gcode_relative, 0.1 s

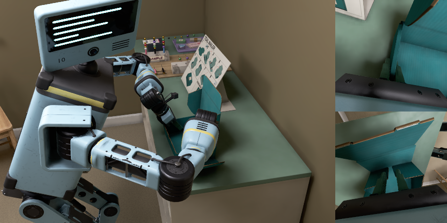R 491 -106 71, -4 31 -95, -100 -5 3, 26. L 465 147 37, 58 5 -81, 7 -100 -1, 9. Base. Camera 232 -1115 918, 12 84 -53, 98 -17 -5

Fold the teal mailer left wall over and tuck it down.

T2 G91 G1 X0.0 Y0.0 Z0.0 A0.0 B0.0 C0.0 S7.0
